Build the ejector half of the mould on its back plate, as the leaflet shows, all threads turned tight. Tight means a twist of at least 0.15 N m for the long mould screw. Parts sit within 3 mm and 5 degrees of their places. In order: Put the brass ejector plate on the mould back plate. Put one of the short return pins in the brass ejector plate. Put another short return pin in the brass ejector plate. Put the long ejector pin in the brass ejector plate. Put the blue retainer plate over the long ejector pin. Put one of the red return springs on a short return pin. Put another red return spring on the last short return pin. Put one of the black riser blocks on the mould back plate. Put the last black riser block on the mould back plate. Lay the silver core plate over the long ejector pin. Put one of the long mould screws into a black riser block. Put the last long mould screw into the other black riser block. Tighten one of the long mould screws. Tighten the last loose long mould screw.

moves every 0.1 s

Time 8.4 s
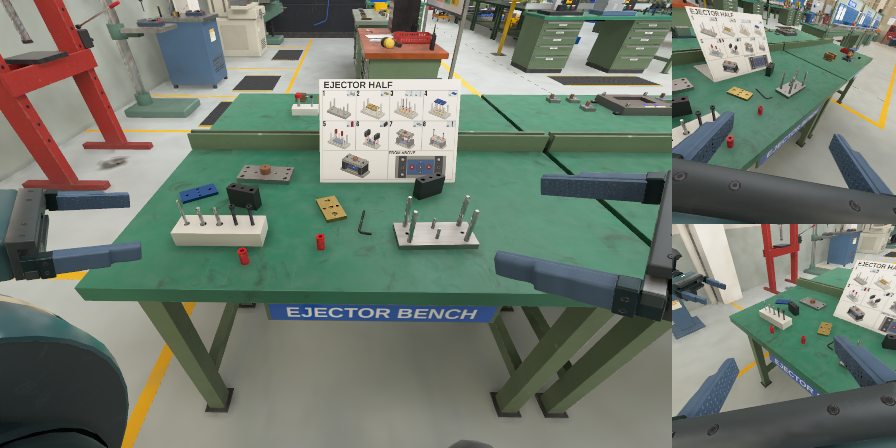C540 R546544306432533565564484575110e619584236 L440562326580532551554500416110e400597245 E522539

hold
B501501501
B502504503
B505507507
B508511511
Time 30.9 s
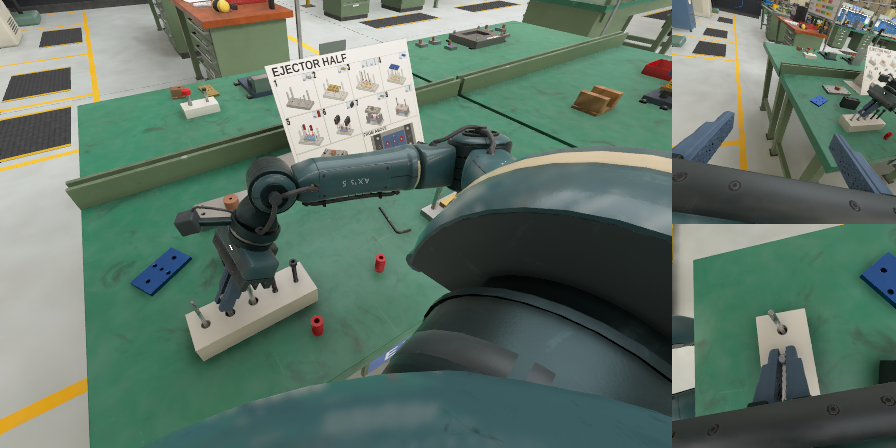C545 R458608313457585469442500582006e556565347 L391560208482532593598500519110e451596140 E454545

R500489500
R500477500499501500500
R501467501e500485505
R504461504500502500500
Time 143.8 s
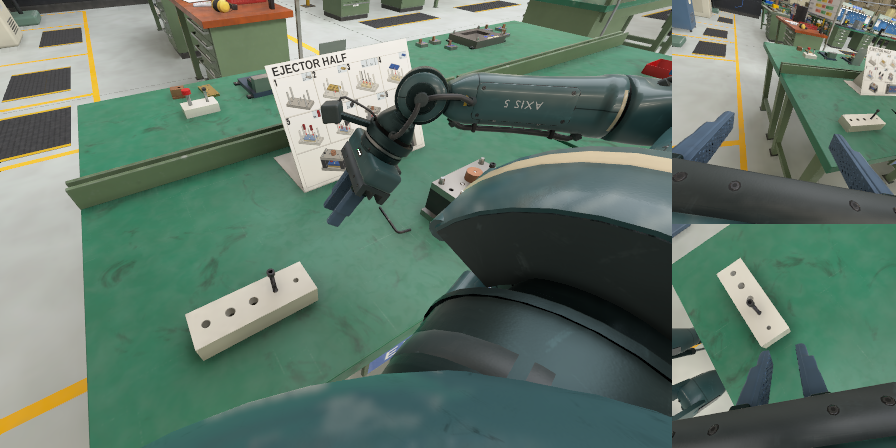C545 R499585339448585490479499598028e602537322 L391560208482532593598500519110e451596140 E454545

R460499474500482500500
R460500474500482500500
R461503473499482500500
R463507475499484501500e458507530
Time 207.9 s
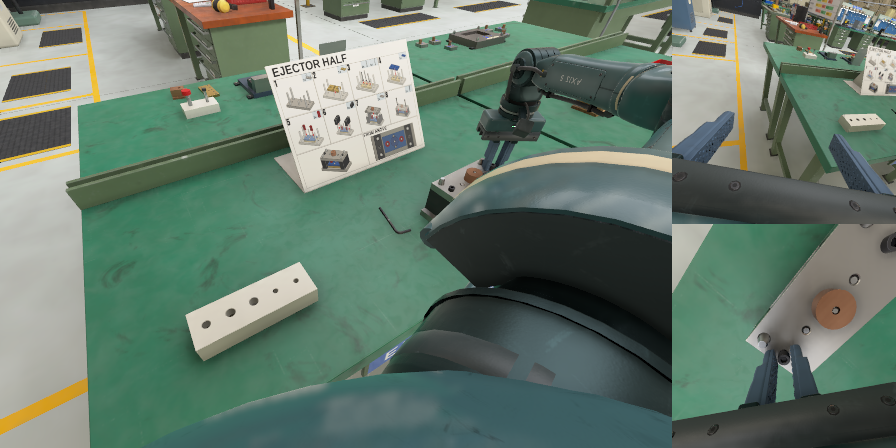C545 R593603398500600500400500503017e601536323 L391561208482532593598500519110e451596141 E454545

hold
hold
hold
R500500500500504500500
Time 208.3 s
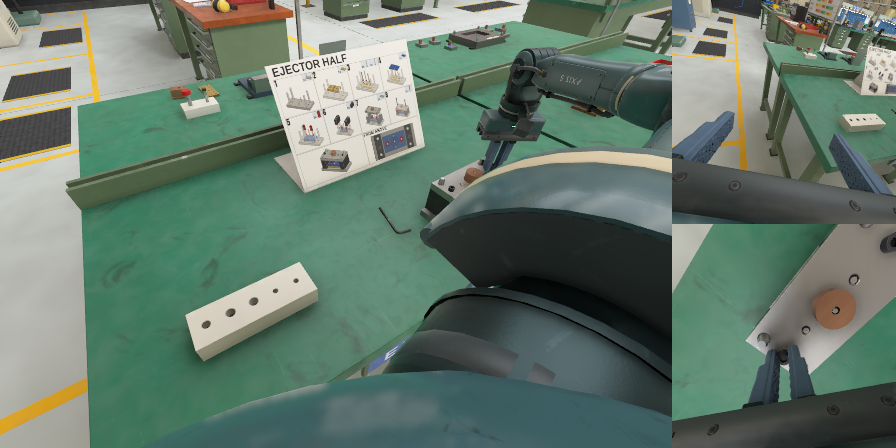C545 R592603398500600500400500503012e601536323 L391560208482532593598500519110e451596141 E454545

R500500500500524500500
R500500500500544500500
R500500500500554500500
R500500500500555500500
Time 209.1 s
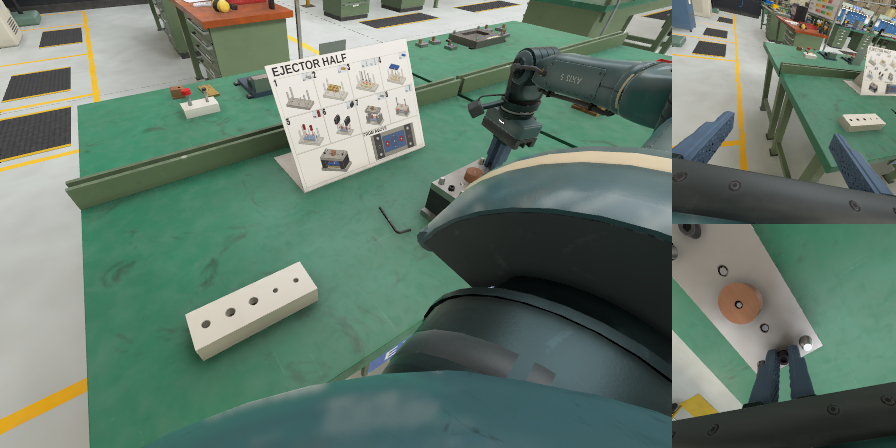C545 R593603398500600499484501599012e601536323 L391560208482532593598500519110e451596140 E454545

R500500501501556500500
R500500501501556500500e501501500
R500500501501556500500
R500500501501556500500
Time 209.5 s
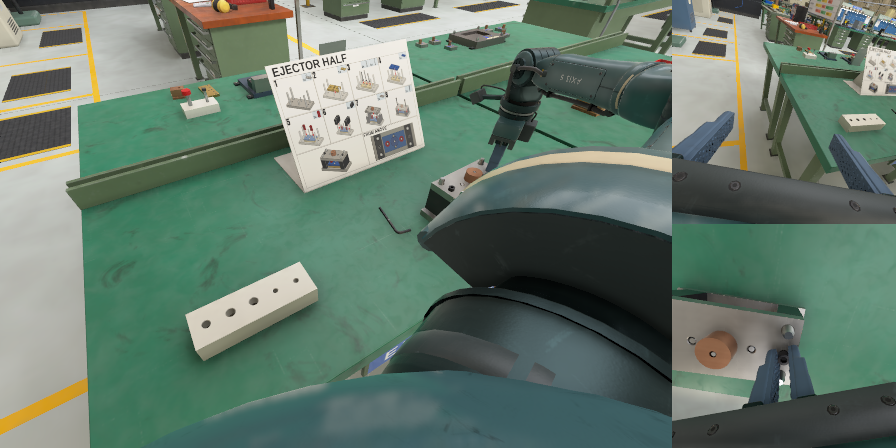C545 R593603398500600499562500578012e601536323 L391560208482532593598500519110e451596141 E454545

R500500501500556500500
R500500502500556500500
R500500502501556500500e500501501
R500500502501556500500
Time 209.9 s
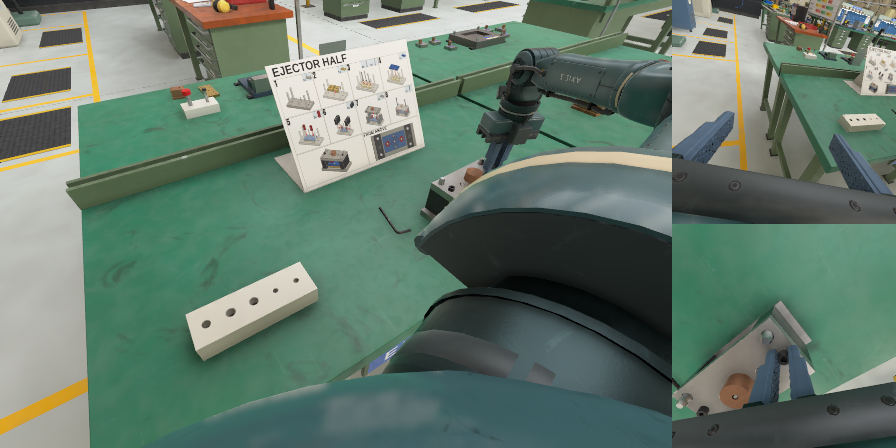C545 R593603398500600499600500506012e600535324 L391560208482532593598500519110e451596141 E454545

R501500502501556499500
R501500502501556499500
R501500502501556500500e501502500
R501500502501556500500
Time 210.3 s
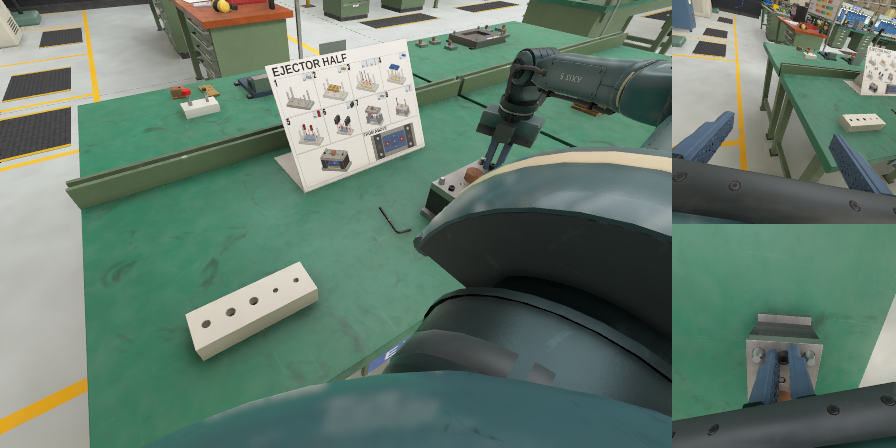C545 R592603398500600499572500431012e601535323 L391560208482532593598500519110e451596141 E454545

R501500502501556499500
R501500501500556499500
R501500501500556500500
R501500501501556500500
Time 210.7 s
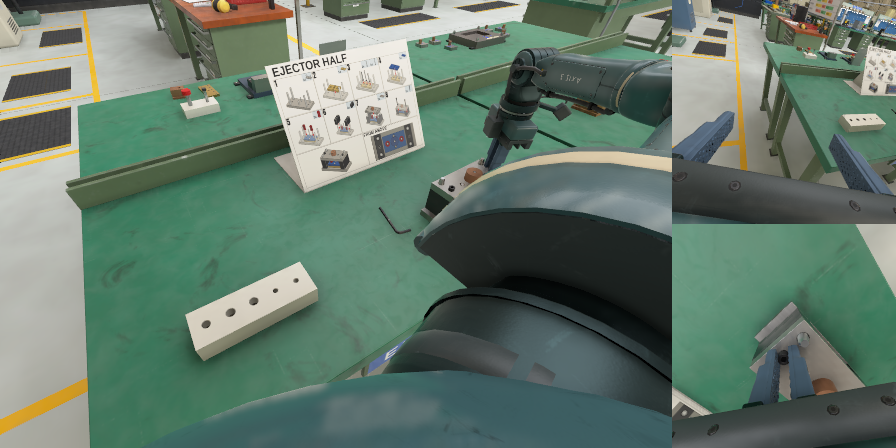C545 R592603398500600499497499400012e600535323 L391560208482532593598500519110e451596141 E454545

R501500501500556500500e500501500
R501500501500556500500
R501500501500557499500
R501500501500553500500
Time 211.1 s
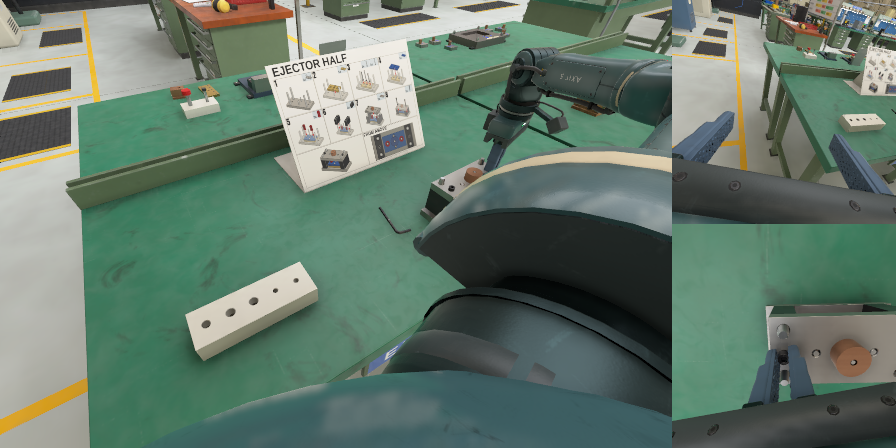C545 R592603398500600499424500435012e600535324 L391560208482532593598500519110e451596141 E454545

R501500500500533500500
hold
hold
hold
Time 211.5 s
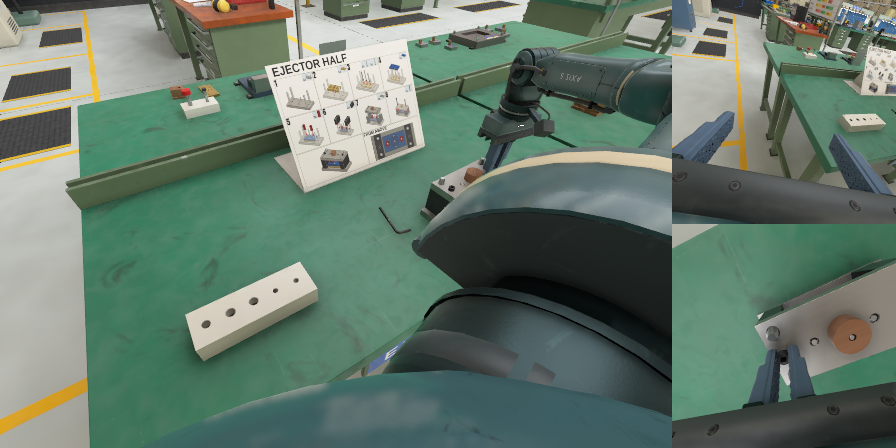C545 R592603398500600499409500459012e600534324 L391560208482532593598500519110e451596141 E454545

R501500500500500500510
R501500500500500500505
hold
hold
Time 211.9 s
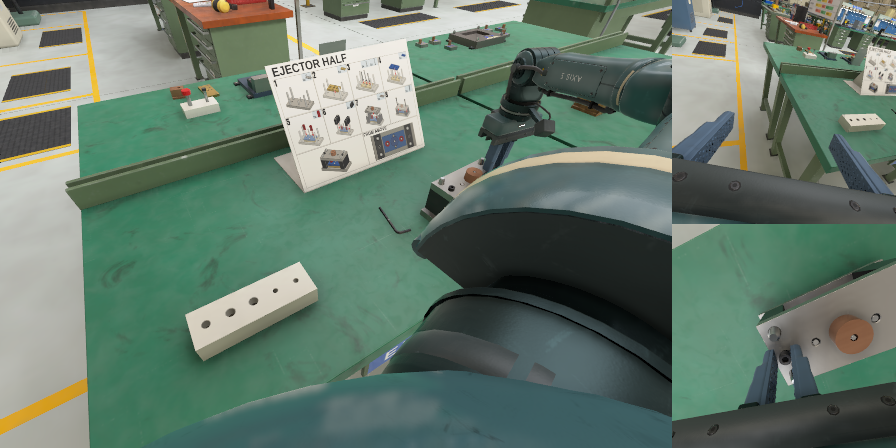C545 R593603398500600499409500460017e600534324 L391560208482532593598500519110e451596141 E454545

R499500500500488500500
R499500500500466500500e501503499
R500500500500450500500
R500500500500444500500
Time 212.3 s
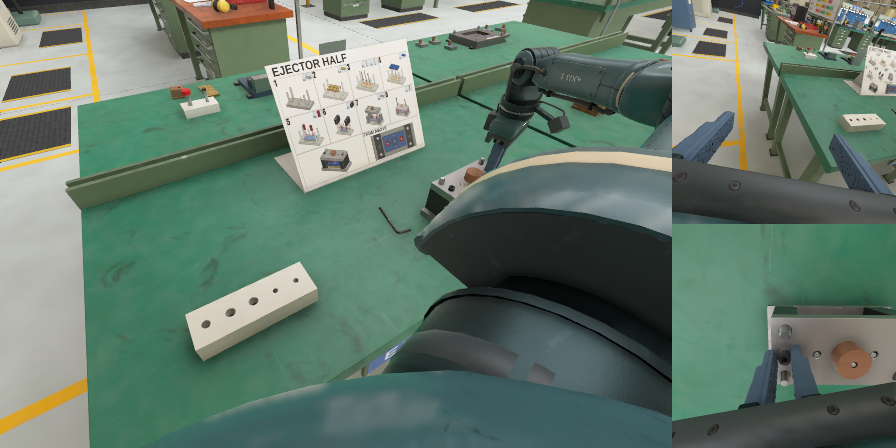C545 R593603398500600499442500419017e600535323 L391560208482532593598500519110e451596140 E454545

R500500500500444500500
R500500500500444500500
R500500500500444500500
R500500500500445500500e501503499
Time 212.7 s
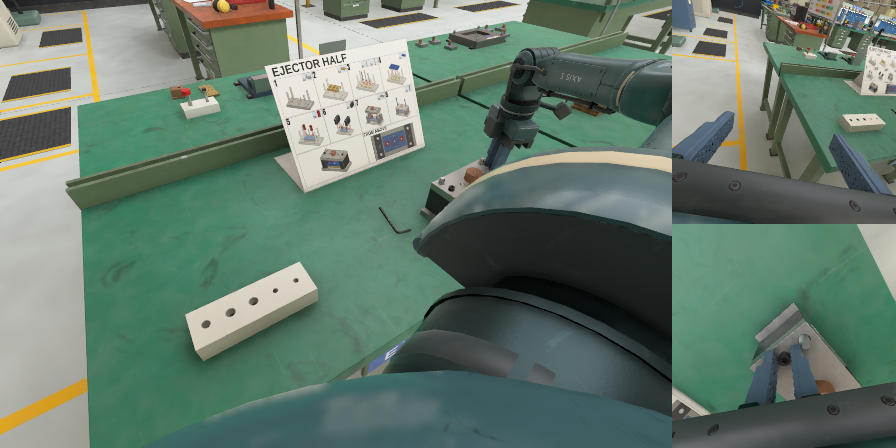C545 R593603398500600499521499402017e600535323 L391560208482532593598500519110e451596141 E454545

R500500501500445500500
R500500501500444500500
R500500500500444500500
R500500500500444500500
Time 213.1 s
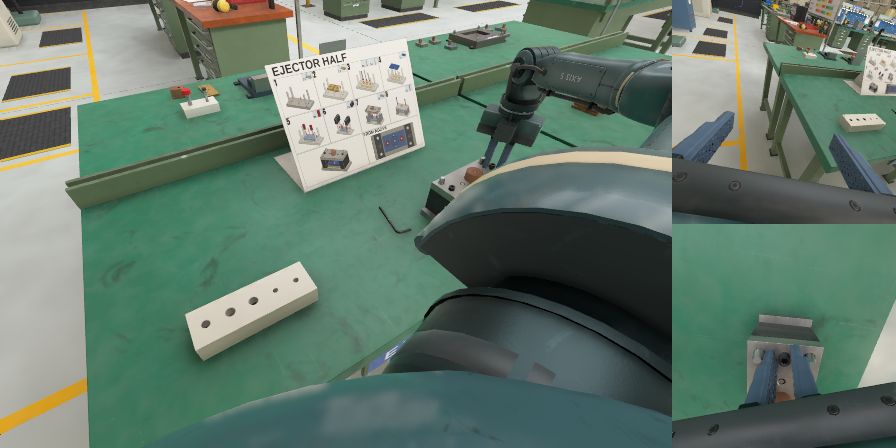C545 R593603398500600499586500450017e600535323 L391560208482532593598500519110e451596140 E454545

R500499500500444500500
R500500500500444500500
R500500500500444500500e501503500
R500500500500444500500
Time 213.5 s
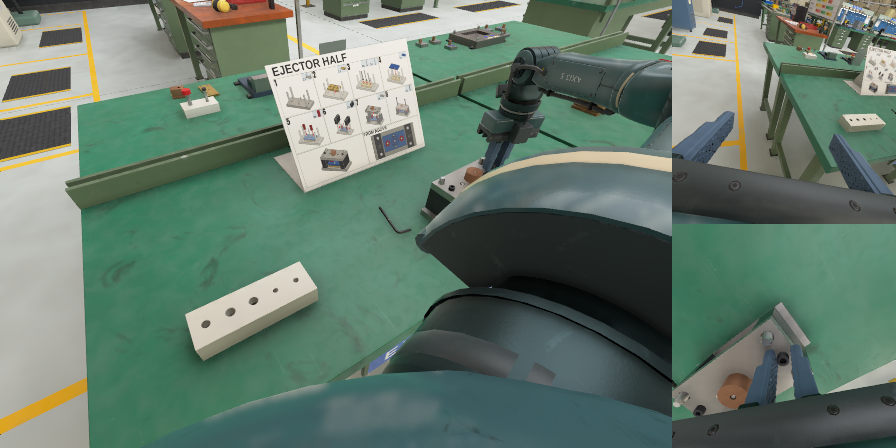C545 R593602398500600500595500530017e600535323 L391560208482532593598500519110e451596140 E454545

R499500500500445500500
R500500499500445500500
R500500500500444500500
R500500500500444500500
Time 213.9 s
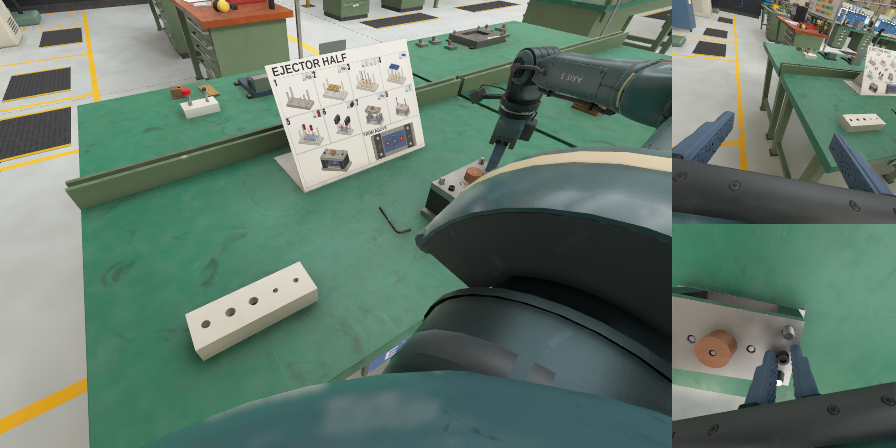C545 R593603398500600500542500591017e601535323 L391560208482532593598500519110e451596140 E454545

R500500500500444500500
R500500500500444500500e501503500
R500500500500444500500
R500500500500445500500
